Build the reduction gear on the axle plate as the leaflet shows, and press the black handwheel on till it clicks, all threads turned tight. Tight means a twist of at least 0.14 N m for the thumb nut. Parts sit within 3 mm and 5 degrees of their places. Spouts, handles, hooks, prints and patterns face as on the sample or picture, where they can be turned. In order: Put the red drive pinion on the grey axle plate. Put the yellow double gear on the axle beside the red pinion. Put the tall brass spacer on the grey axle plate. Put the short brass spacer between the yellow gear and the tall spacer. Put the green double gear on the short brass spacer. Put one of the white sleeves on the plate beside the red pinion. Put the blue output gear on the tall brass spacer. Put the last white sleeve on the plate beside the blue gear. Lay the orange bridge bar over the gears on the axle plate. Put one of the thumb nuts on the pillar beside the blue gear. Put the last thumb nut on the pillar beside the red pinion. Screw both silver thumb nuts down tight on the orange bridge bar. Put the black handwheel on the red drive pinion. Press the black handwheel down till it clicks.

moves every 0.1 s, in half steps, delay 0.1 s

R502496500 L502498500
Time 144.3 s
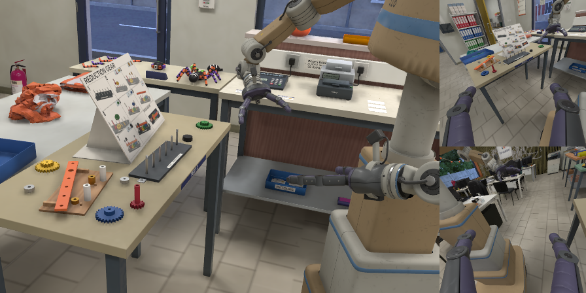C522 R538595553519535408405528491126t500426646i500574647e567522603 L554586436439534572578512561126t500575646i500426647e645532377

B501500499
B505501495
B511502490
B516504485
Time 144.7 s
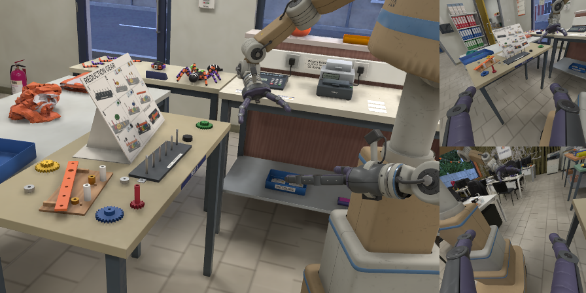C522 R538595553519535408404528491126t500426646i500574647e567522604 L553586436439534572579512561126t500575646i500426647e643532377

L498498500 B521505480
B526505476
B531506472
B535507468
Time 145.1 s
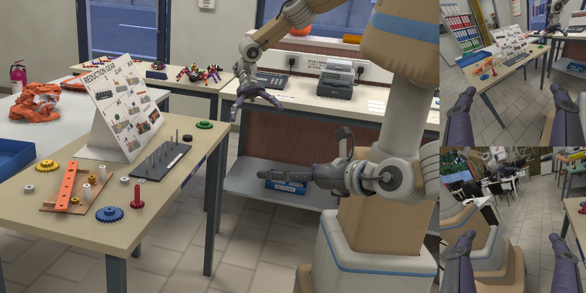C522 R532595556514535407404528497126t500426646i500574647e564522604 L541586438444534575582511556126t500575646i500426647e628532374

B539507464
B543507460
B546508458
B547509456
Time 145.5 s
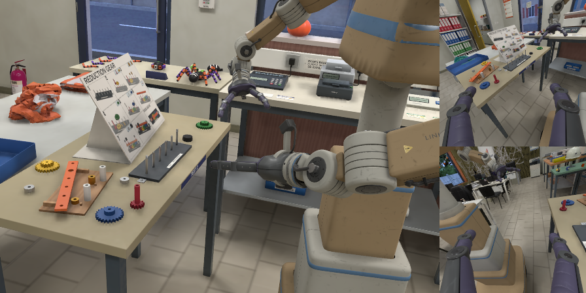C522 R521595563502535406404528508126t500426646i500574647e559522607 L516586445453534582588511546126t500575646i500426647e599532371

R504498501 B549509454
B551509453
B551509454
B551509453
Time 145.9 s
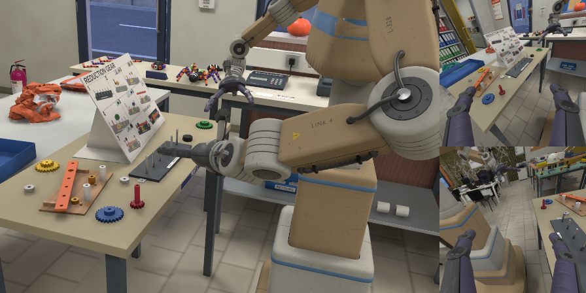C522 R512595571491535407406528519126t500426646i500574647e554522611 L492586454463534587593511535126t500575646i500426647e562532372

B549509454
B549509454
B547508457
B545508459
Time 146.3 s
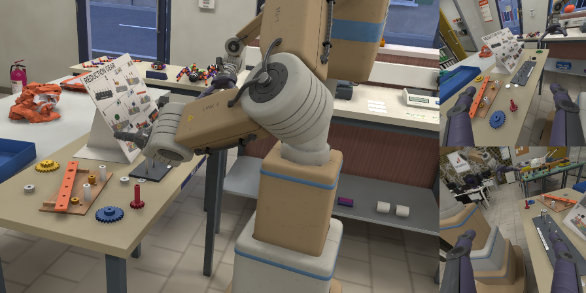C522 R500595583477535409410528534126t500426646i500574647e549522616 L463586471477534591597511521126t500575646i500426647e524532377

B541508462
B538507464
B533506469
B529506473
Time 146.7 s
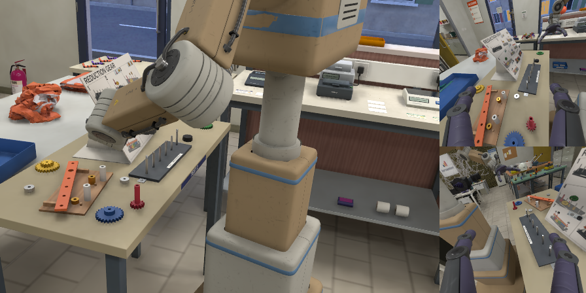C522 R493595593467535412414528543126t500426646i500574647e545522620 L444586486487534593599511510126t500575646i500426647e493532386

B525505478
B520504482
B514503487
B508502492
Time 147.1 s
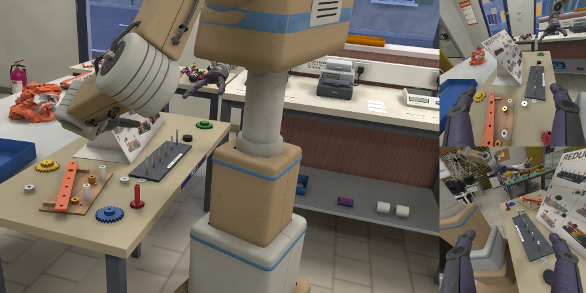C522 R490595599462535414417528548126t500426646i500574647e543522623 L434586494492534594599511504126t500575646i500426647e474531393

hold
hold
hold
hold
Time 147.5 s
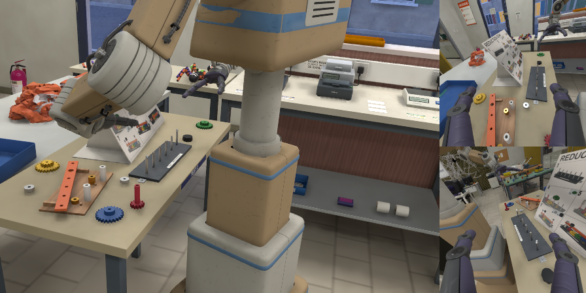C522 R489595600461535415418528549126t500426646i500574647e542522624 L433585496493534594599512503126t500575646i500426647e471531395

hold
hold
hold
hold
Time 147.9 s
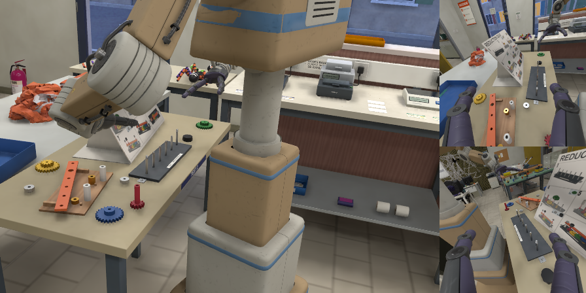C522 R489595600461535415418528549126t500426646i500574647e542522624 L432586496493534594599511503126t500575646i500426647e470532395

R502500498 L502502500
R502512498e491518494 L502512500e503522506
R502530500e488536492 L502528500e507540505
R502544500e486550488 L502544498e507552507
R502550500e483554485 L502550500e506554509
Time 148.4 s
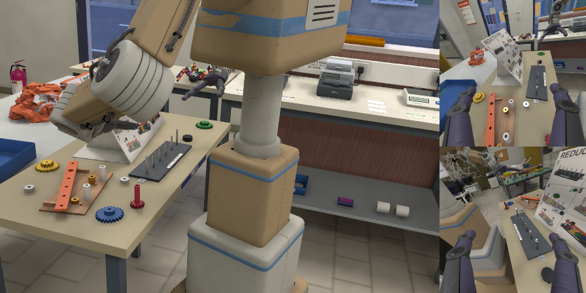C522 R489599600461535415418528549126t500426646i500574647e541526623 L432589496493534594599511503126t500575646i500426647e471536396

R504546497e488552488 L502546500e506552509
R502538498e493544495 L502540500e503548506
R502536500e496542499 L502538498e503546504
R502538500e496542499 L502538500e503546504
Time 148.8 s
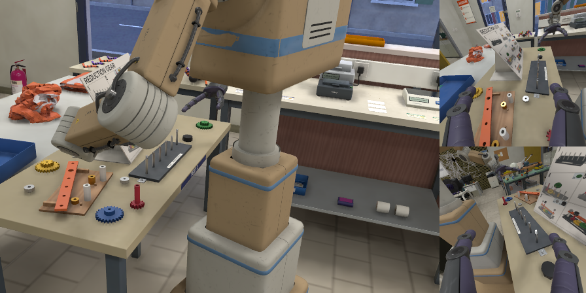C522 R489609600461535415418529549126t500426646i500574647e539537621 L432600496493534594599512503126t500575646i500426647e473547397

R502538498e498542498 L502538500e505548505
R502532500e501536504 L502532500e505544503
R502516500e504524511 L502518500e504536499
L502504500e504520499
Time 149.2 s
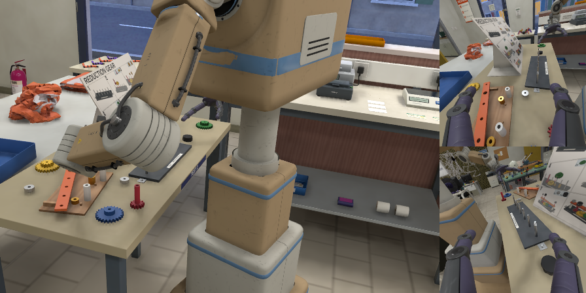C522 R489618600461535415418528549126t500426646i500574647e538545621 L432608496493534594599512503126t500575646i500426647e474556398

hold
hold
hold
hold
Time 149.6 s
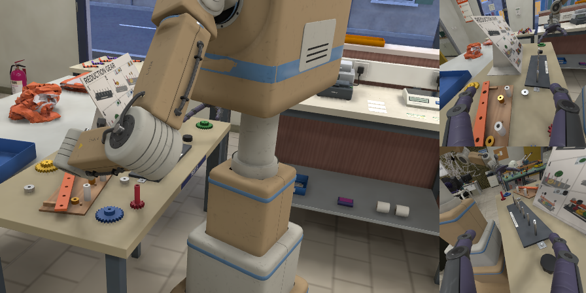C522 R489618600461535415418528549126t500426646i500574647e539547622 L432609496493534594599511503126t500575646i500426647e475559397

R498488500504502499500 L496500503500506500500t500488500i500512500
R493474503508506500500 L489504506498512500500
R478466514518512499500 L480506512496520499500t500489500i500511500
R466464525528516497500t500505500i500494500 L475508517492528500500t500493499i500510499
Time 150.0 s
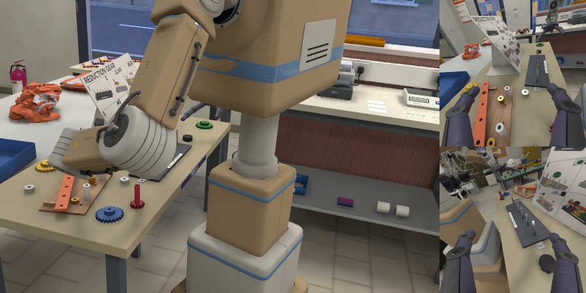C522 R488616600459538417419527552126t500426646i500574647e542545625 L431609497497534594599512499113t500565647i500435647e471559399

R458468534534518496500t500512500i500488500 L475508517488532500500t500494500i500511500
R452474537534520496500t500512500i500489500 L484506513484532501500t500494500i500511500
R450480538533522494500t500510499i500490499e528486511 L511500502478522500500t500494500i500512500
R454486535533524492500t500507500i500489500e516486509 L537496491470512502500t500493500i500512500
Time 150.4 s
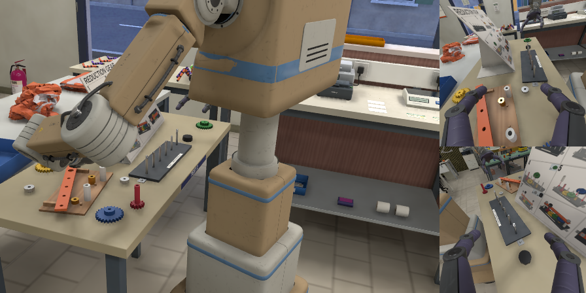C522 R479611607451556433427516567110t500436646i500563647e555542629 L427612501517541590597510477093t500557646i500447647e454557406

R457488530531524492500t500505500i500489500 L554498486466510502500t500493500i500512500
R460494528529522491500t500505500i500488500 L557500487466508502500t500492500i500512500
R468500522523518492500t500506500i500489500 L557504487466506502500t500492500i500512500
R478502512515514495500t500507500i500489500 L558506485468502504500t500492500i500512500
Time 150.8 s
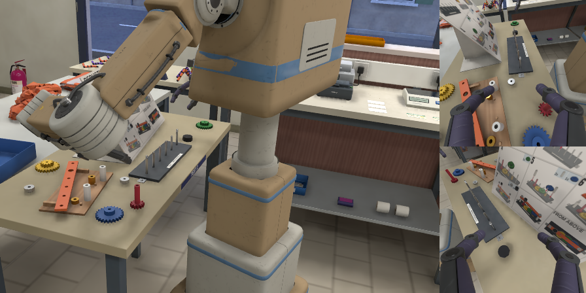C522 R469609615447572456440504580090t500444646i500551647e556540631 L436612498523561576594505467071t500548646i500461647e452554404

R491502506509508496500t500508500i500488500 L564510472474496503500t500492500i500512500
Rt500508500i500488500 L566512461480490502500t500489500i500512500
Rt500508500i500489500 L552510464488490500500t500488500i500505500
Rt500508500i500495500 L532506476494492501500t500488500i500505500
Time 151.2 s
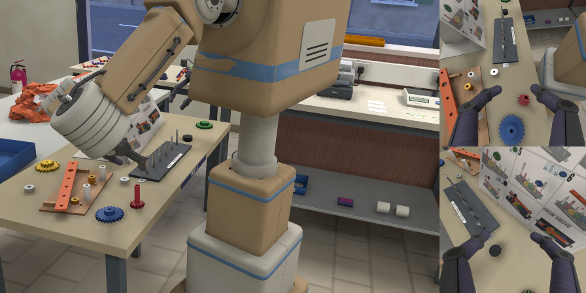C522 R466610617447577465446500584068t500453646i500537647e555540630 L449615492520575563595501469046t500538646i500475647e456551399

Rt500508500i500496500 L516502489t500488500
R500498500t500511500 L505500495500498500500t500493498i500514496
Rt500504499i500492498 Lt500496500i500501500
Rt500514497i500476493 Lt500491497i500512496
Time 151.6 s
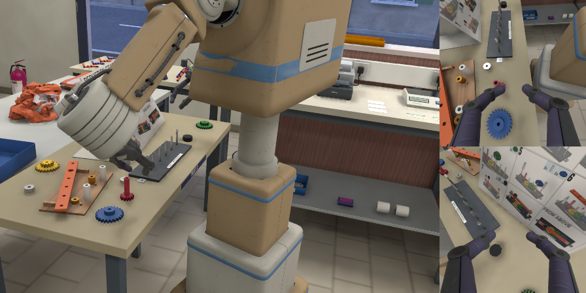C522 R466610618447577465446500584051t500463646i500531647e555540630 L453616489517577562596500473026t500523646i500481646e459550396

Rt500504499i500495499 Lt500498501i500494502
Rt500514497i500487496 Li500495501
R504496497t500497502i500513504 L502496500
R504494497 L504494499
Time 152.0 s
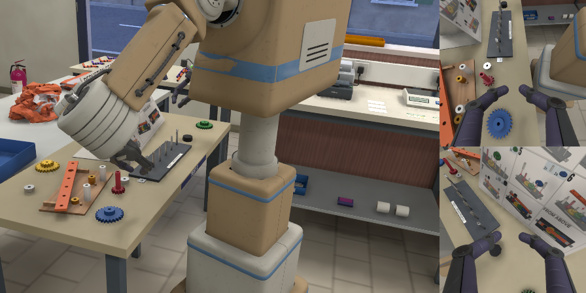C522 R466610617447577465446500584028t500473644i500518644e555540630 L453616489517577562596500473020t500520646i500483646e459550396

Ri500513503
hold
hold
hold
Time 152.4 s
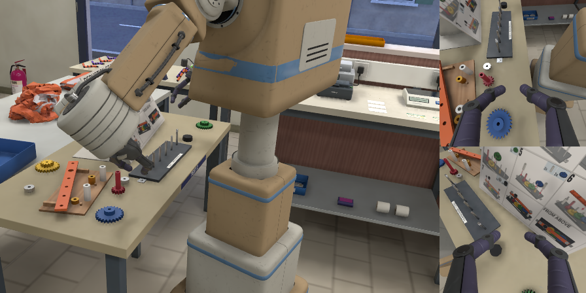C522 R466610617447577465446500584042t500470646i500528647e555540631 L453616489517577562596500473024t500521646i500480646e459549396

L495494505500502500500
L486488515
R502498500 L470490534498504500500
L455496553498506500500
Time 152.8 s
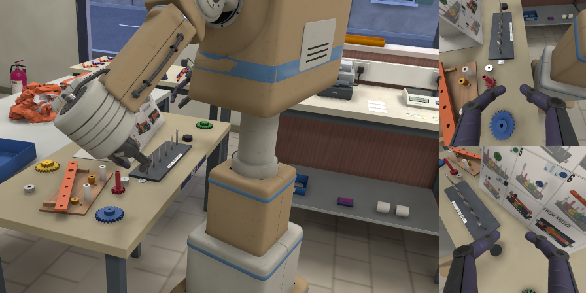C522 R466610617447577465446500584043t500470646i500530647e555540631 L452615490518577562596500472024t500521646i500480646e457550397

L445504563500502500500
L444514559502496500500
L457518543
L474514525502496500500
